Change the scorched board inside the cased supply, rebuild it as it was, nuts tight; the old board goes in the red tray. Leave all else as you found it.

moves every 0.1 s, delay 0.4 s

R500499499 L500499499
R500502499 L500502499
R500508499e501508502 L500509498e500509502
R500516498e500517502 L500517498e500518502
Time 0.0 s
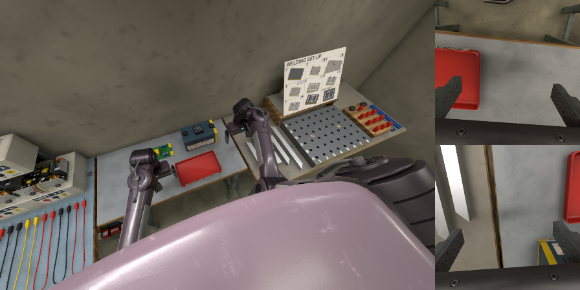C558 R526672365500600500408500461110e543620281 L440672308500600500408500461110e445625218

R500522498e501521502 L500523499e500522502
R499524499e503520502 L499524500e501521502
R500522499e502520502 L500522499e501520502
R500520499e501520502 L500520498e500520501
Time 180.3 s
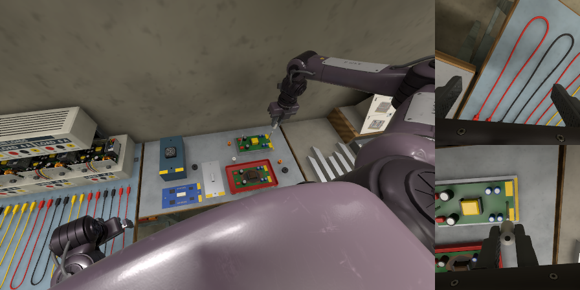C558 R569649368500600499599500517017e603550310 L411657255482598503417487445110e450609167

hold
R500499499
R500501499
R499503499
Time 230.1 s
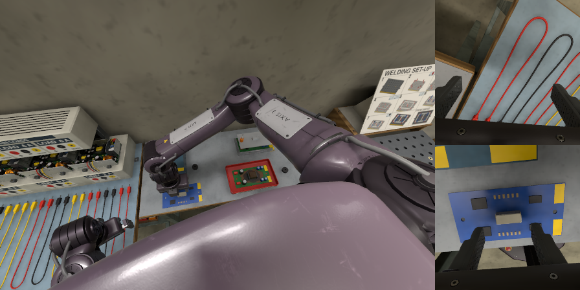C558 R459672297500600500599500517057e519568323 L411657255482598504417487445110e450609168

R502525499
R501523499
R501518499
R501513499
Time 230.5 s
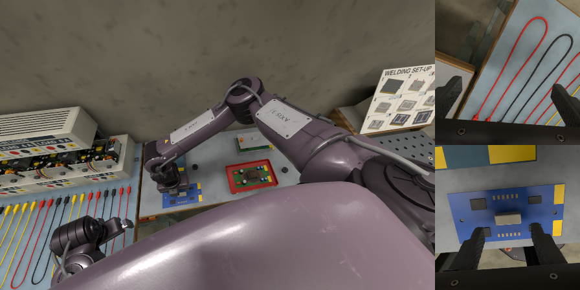C558 R459674298500600500599500517057e519569323 L411657255482598504417487445110e450609168

R502507500
R501501500
hold
hold
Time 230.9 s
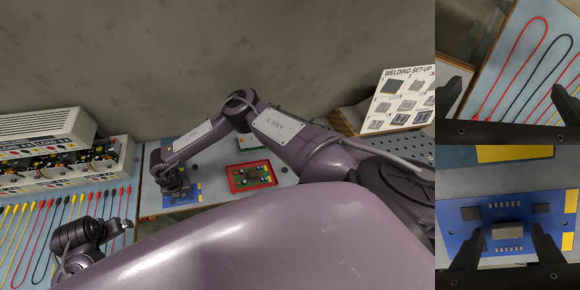C558 R460684297500600500599500517057e518575320 L411657255482598504417487445110e450609168

hold
R501499499500500500474
hold
hold
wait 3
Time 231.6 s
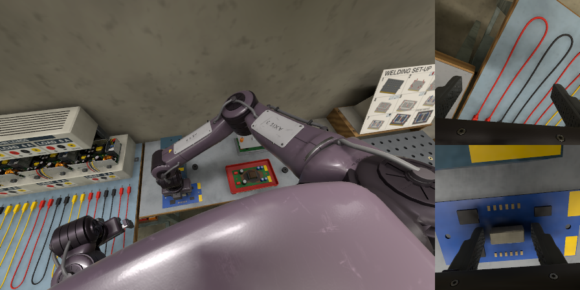C558 R460686297500600500599500517057e517576319 L411657255482598504417487445110e450609168

R501499500
R501494500
R501486500
R503471501
R506459502
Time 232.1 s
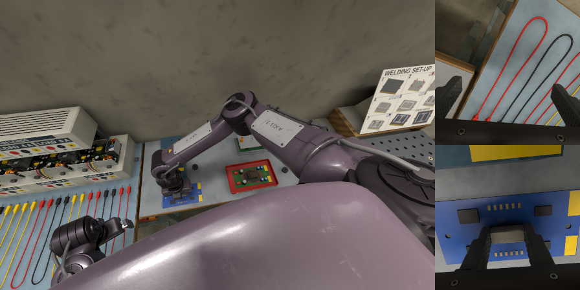C558 R460686297500600500599500517039e517576319 L411657255482598504417487445110e450609168

R510453506e514471515
R517454511
R524459517
R529465521
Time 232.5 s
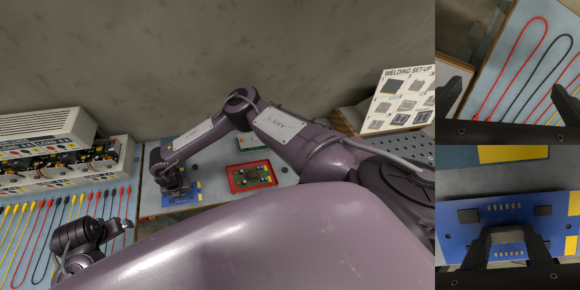C558 R460680298500600500599500517039e519573321 L411657255482598504417487445110e450609168

R534473524
R538480527
R540487529
R541491530
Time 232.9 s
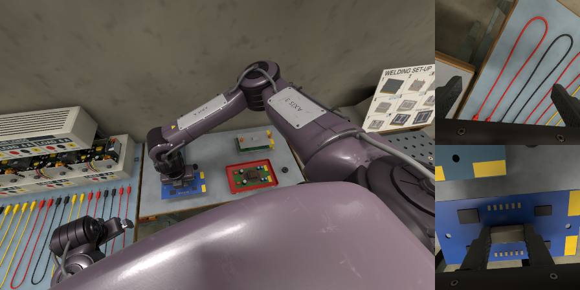C558 R467660303500600500599500517039e528560328 L411657255482598504417487445110e450609168

R542493529500501500500e544487500
R541493529
R540493529
R541494530
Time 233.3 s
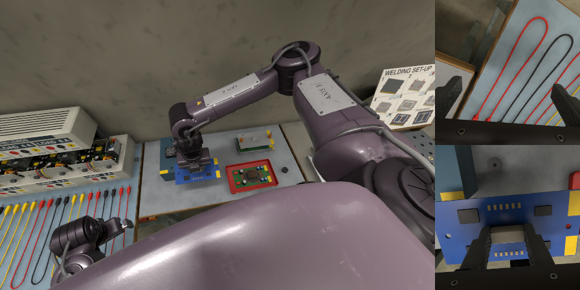C558 R482651314500600500599500517039e547553332 L411657255482598504417487445110e450609168

R541493530
R541493530
R540493529
R540493529e526493487
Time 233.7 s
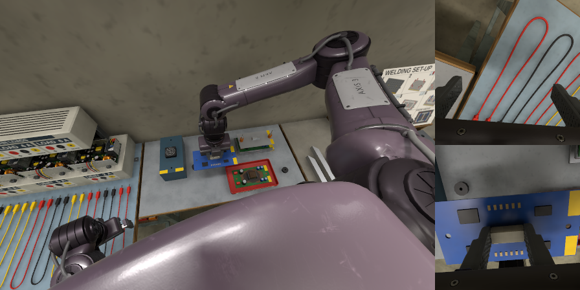C558 R500648327500600500599500516039e567548330 L411657255482598504417487445110e450609167

R540493529
R539493529
R540493530
R540495529
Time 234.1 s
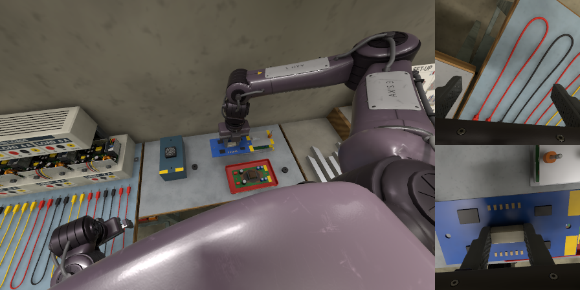C558 R517645341500600500599500516039e583546324 L411657255482598504417487445110e450609167

R538504527
R533513524
R522521516
R511525508
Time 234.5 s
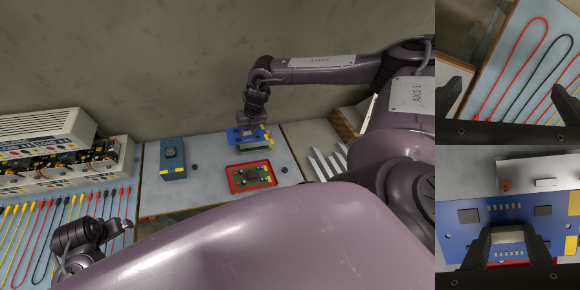C558 R535643354500600500599500516039e593545319 L411657255482598504417487445110e449609167

R503521502
R500513499501501500500
R499505499
R500501498
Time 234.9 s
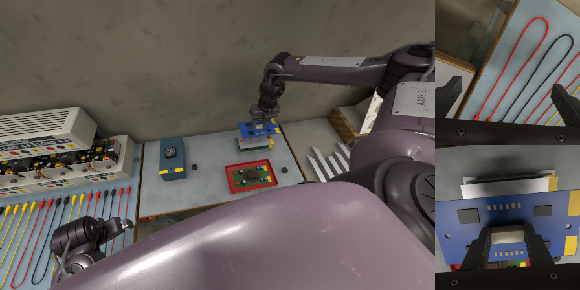C558 R549648365500600499599500516039e595547317 L411657255482598504417487445110e449609167

hold
hold
hold
hold
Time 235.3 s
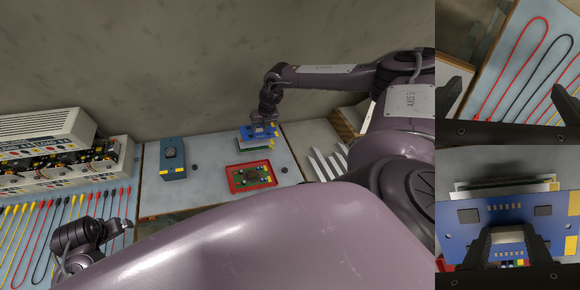C558 R550655366500600500599500515039e594550318 L411657255482598504417487445110e449609167

R498498498e496496503 Le499502501
R497498498e497495503
Re498498502
hold
hold
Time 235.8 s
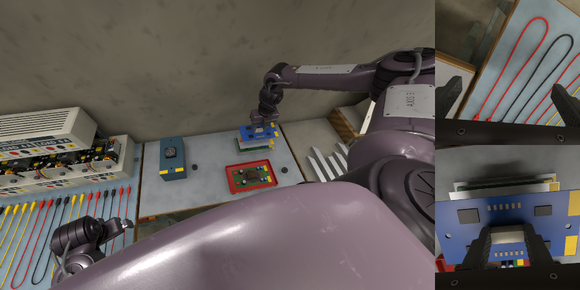C558 R550655366500600500599500515039e594550318 L411657255482598504417487445110e449609167

hold
R500500499
R500502499
R499503498
R499503498
R500503499
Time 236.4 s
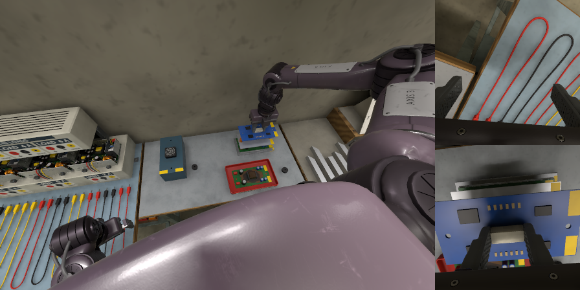C558 R550655366500600500599500515039e593549318 L411657255482598504417487445110e449609167

R500504499
R499504499
R499504499
R500503498
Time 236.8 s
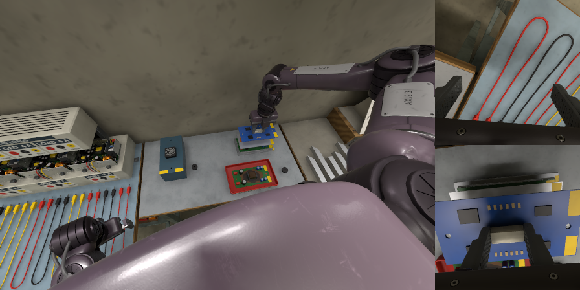C558 R550657365500600500599500515039e593549318 L411657255482598504417487445110e449609167

R500503498
R500503499
R500504499
hold
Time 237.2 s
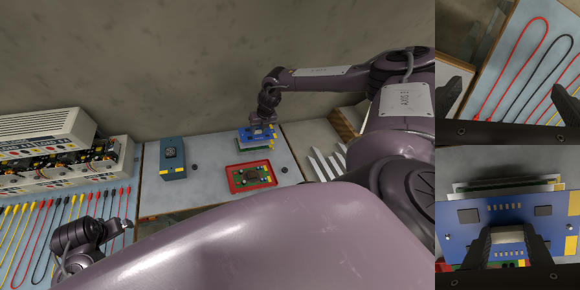C558 R550659366500600500599500515039e592550319 L411657255482598504417487445110e449609167

hold
hold
R499505499
R499511499
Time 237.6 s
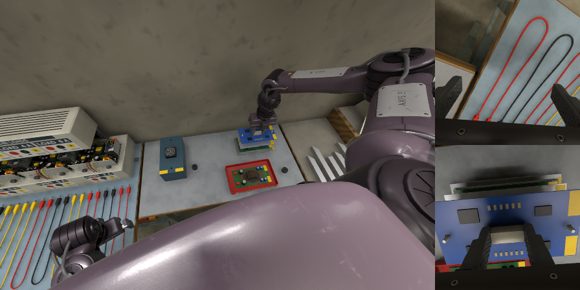C558 R550661366500600500599500515039e592551319 L411657255482598504417487445110e449609167

R500511499
R499508499
R500504498
hold
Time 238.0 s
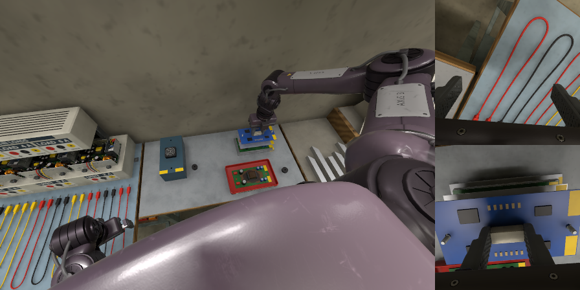C558 R550662366500600500599500515039e591551320 L411657255482598504417487445110e449609167

hold
hold
R499499499
hold
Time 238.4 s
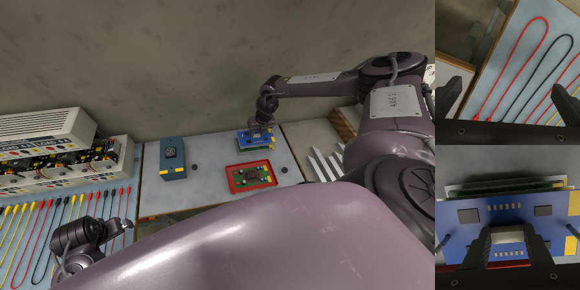C558 R550667366500600500599500515039e590553320 L411657255482598504417487445110e449609167

R499499499500500500531
hold
hold
hold
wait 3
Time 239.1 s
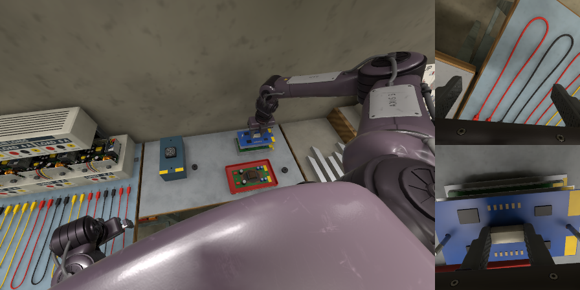C558 R550667366500600500599500515039e590553321 L411657255482598504417487445110e449609167

hold
R500496499
R500489499
R500481499
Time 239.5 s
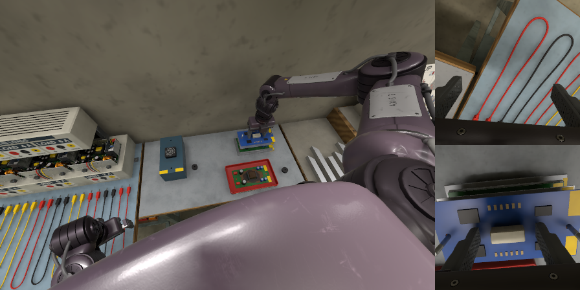C558 R550667366500600500599500515070e590553320 L411657255482598504417487445110e449609167

R499474498
R496466497500504500500
R491457497500512500500
R481458494500517500500
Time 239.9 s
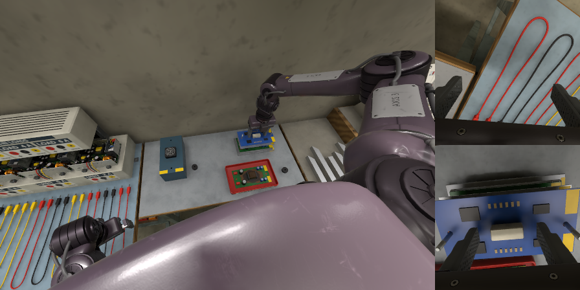C558 R550664366500600500599500515070e591552320 L411657255482598504417487445110e449609167

R468467490500518500500
R457480488499518500500e480492513
R452491487499519500500
R450497487500519499500
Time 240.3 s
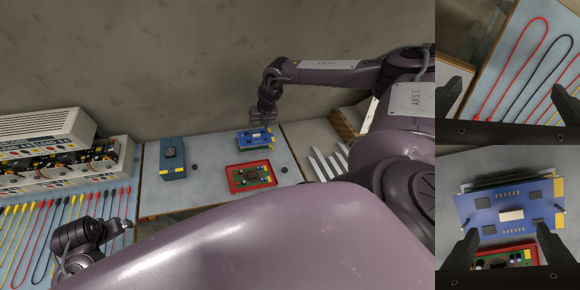C558 R547648365500600501600500503070e594548317 L411657255482598504417487445110e449609167

R450499486500518500500
R451499486500518500500
R451499486500519500500e461494514
R450499486500519500500e458494513 Le500499502
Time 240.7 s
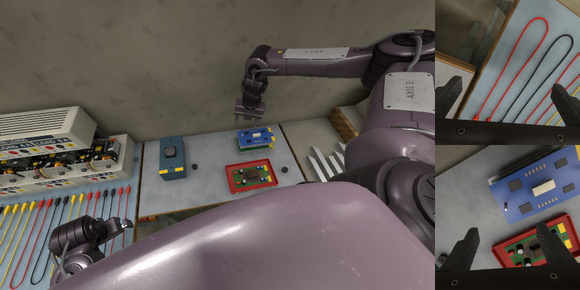C558 R529640360500600500597500475070e588544322 L411656255482598504417487445110e449609168

R450498486500519500500e457499510
R450499486500519501500e455496507
R451500487500519501500e455497504
R451498487500519500500e455502502
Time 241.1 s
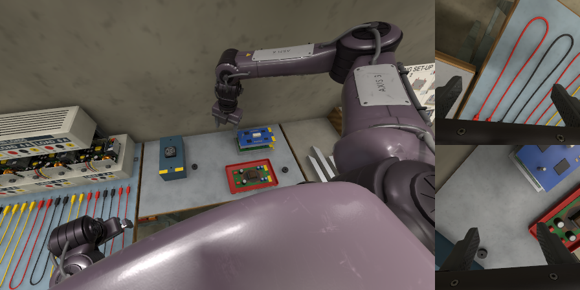C558 R507640355501600500586500449070e572544328 L411656255482598504417487445110e449609167

R452499486500519500500e454502499
R452499486501518500500e452499495
R452500486501518500500e452503492
R451499486500519501500e452501488
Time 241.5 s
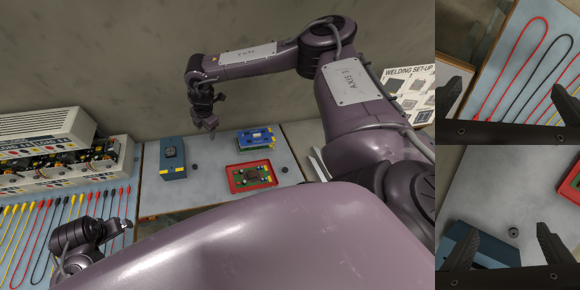C558 R485640349500600500568500427070e554543332 L411656255482598504417487445110e450609167

R452500487500519501500e453504485
R459506489500517500500e457511484
R470516491500515500500
R482521495500511500500
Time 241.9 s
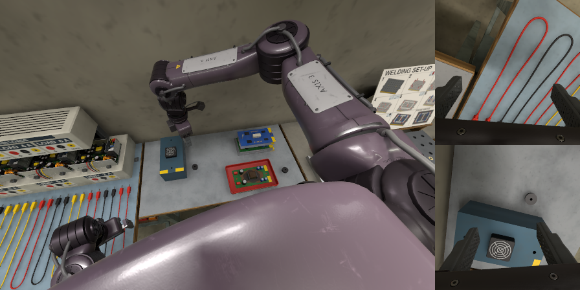C558 R463640344500600500545500411070e533544330 L411657255482598504417487445110e450609167

R493518498501507501500
R500511499501504501500
R502504499
hold
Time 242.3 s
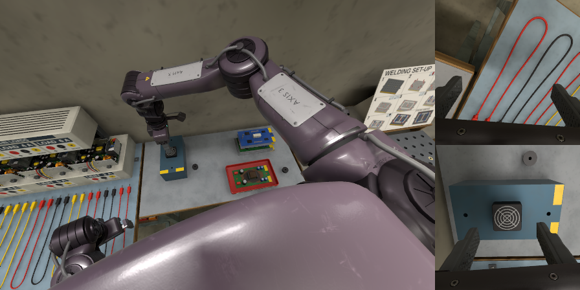C558 R447645340501600500522499402070e515548323 L411657255482598504417487445110e450609167

hold
hold
hold
R503499500
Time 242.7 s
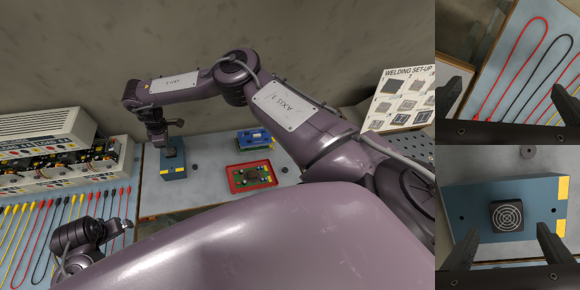C558 R446649339500600500517500401070e512552322 L411657255482598504417487445110e450609167

R505500500
hold
hold
hold
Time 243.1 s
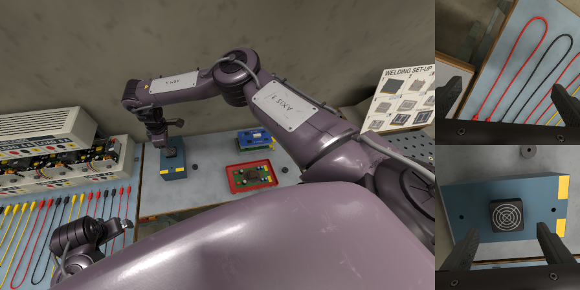C558 R446649339500600500517500401070e512552322 L411657255482598504417487445110e450609167

R501510500
R501521500
R501525500
R501523500
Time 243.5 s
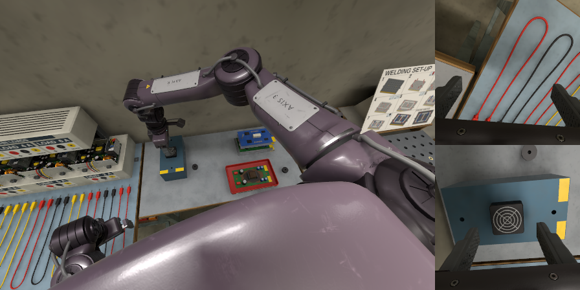C558 R446650339500600500517500401070e513552322 L411657255482598504417487445110e450609167

R502518499
R502512499
R502506500
hold
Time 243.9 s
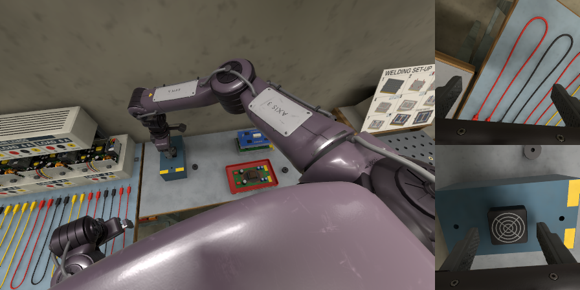C558 R446658340500600500517500401070e511557321 L411657255482598504417487445110e450609167

hold
hold
R501499499500500500468
hold
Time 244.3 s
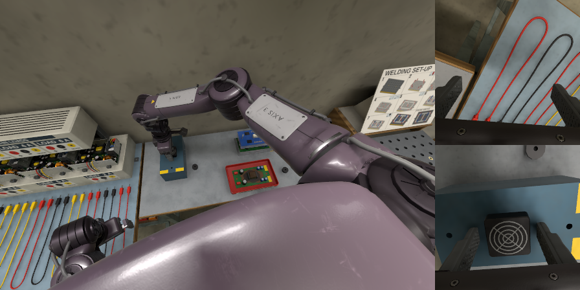C558 R446663340500600500517500401070e510561319 L411657255482598504417487445110e450609167

hold
hold
hold
hold
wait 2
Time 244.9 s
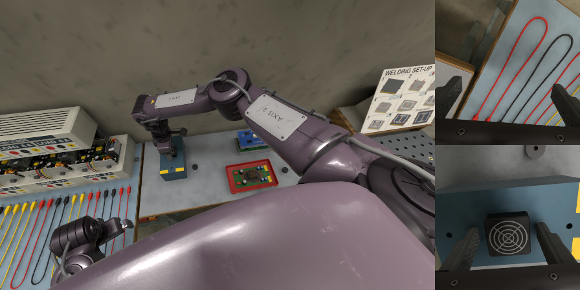C558 R446663340500600500517500401066e510561319 L411657255482598504417487445110e450609167

R502496499
R502490499
R503477500500497501500
R507463501500490500500
R517456504500485500500e519467513
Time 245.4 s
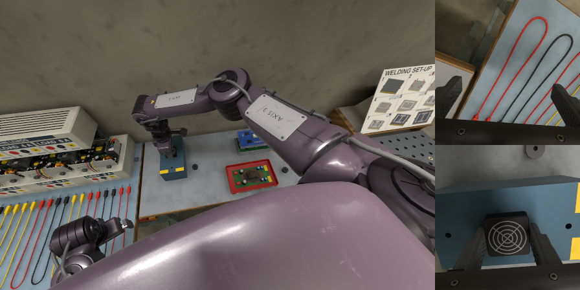C558 R446663340501600500517500401050e510561319 L411657255482598504417487445110e450609167

R528459506500483500500e529466516
R538467509500483500500e538471516
R545477510500483500500e542479514
R548482511500483500500e543483511
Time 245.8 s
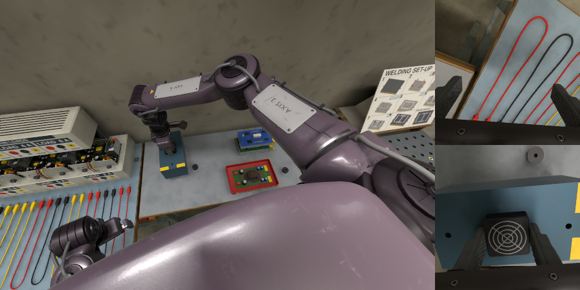C558 R448652340500600500527500404050e513555322 L411657255482598504417487445110e450609167

R548485511499483500500e542483507
R548486511499483500500e542485504
R549485511500483500500e541485501
R549485511501483499500e540484498
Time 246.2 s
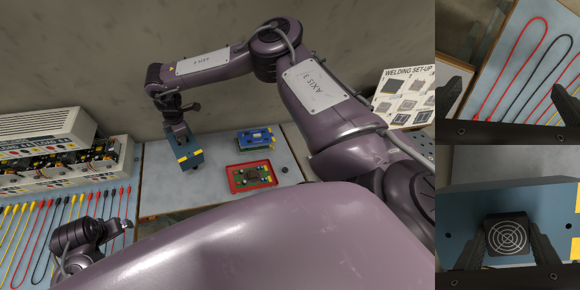C558 R465640344500600501551501414050e530543329 L411657255482598504417487445110e450609167

R548485510500483500500e538486495
R547485510500483500500
R548485511500483500500
R548484512500483499500
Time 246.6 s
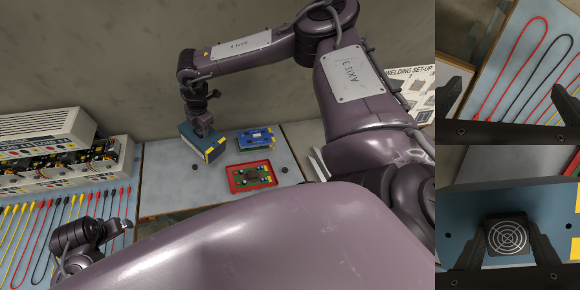C558 R486634349500600500572500431050e549535331 L411657255482598504417487445110e450609167

R548485511500483499500
R547485510500483500500e532493486
R547485510500483500500e531493484
R547485511501483500500e528495484
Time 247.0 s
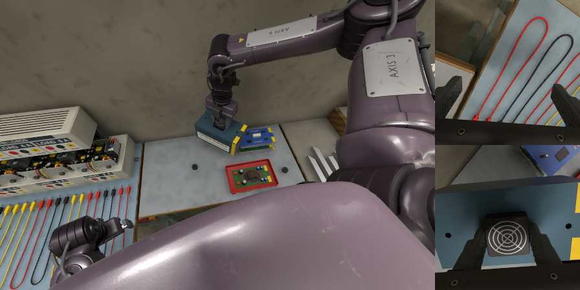C558 R507628355500600500588500452050e567530327 L411657255482598504417487445110e450609167

R547485511501483500500
R545492510500483500500
R543504509500483499500e521513490
R534515507500485499500e515519495
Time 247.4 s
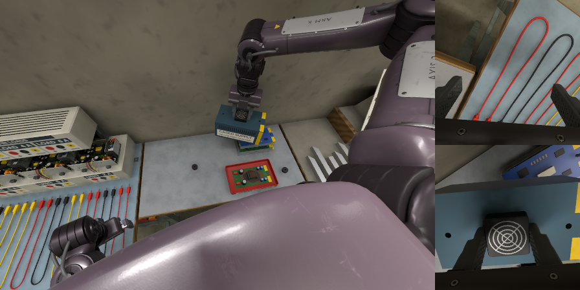C558 R527622360500600500597500477050e582527321 L411657255482598504417487445110e450609167

R520523504500487500500e507518500
R507523501501490500500e501514503
R501516499501495500500e498510504
R499508498500498500500e498506503
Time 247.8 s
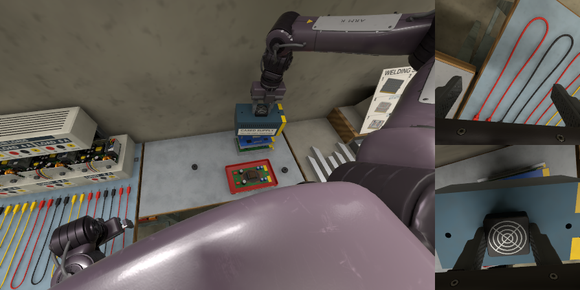C558 R547622365500600500600500503050e594529314 L411657255482598504417487445110e449609167

R499501498500499500500
hold
hold
hold
